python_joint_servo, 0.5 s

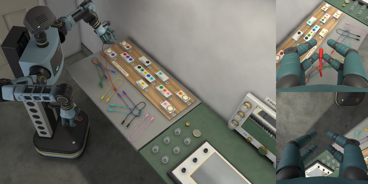R joints 24 133 -12 102 -48 97 91, 322 -458 389, 0 0 -100, 0 100 0, 20, tips 19 -18 131, 19 18 131, -19 18 131, -19 -18 131. L joints 94 61 -57 136 78 -96 153, 436 172 374, 69 -10 -72, -14 -99 1, 21, tips 19 19 131, 19 -19 131, -19 -14 130, -19 8 128. Torso joints 687. Base. Camera 626 -1105 1500, 1 62 -79, 99 8 7
right.servo_j([0.420, 2.322, -0.210, 1.777, -0.836, 1.698, 1.581])
right.gripper.move(0.020)
right.move_thumb(0.019, -0.018, 0.131)
right.move_index(0.019, 0.018, 0.131)
right.move_middle(-0.019, 0.018, 0.131)
right.move_ring(-0.019, -0.018, 0.131)
left.servo_j([1.645, 1.065, -0.988, 2.382, 1.363, -1.671, 2.674])
left.gripper.move(0.021)
left.move_thumb(0.019, 0.019, 0.131)
left.move_index(0.019, -0.019, 0.131)
left.move_middle(-0.019, -0.014, 0.130)
left.move_ring(-0.019, 0.008, 0.128)
torso.move(0.687)
base.move(0.000, 0.000, 0.000)

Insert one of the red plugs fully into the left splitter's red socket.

right.servo_j([0.415, 2.322, -0.207, 1.776, -0.837, 1.697, 1.582])
right.move_index(0.019, 0.019, 0.131)
right.move_middle(-0.019, 0.019, 0.131)
right.move_ring(-0.019, -0.019, 0.131)
left.servo_j([1.502, 1.419, -0.967, 2.407, 1.577, -1.679, 2.546])
left.move_index(0.019, -0.018, 0.131)
left.move_middle(-0.019, 0.003, 0.122)
left.move_ring(-0.019, -0.007, 0.119)
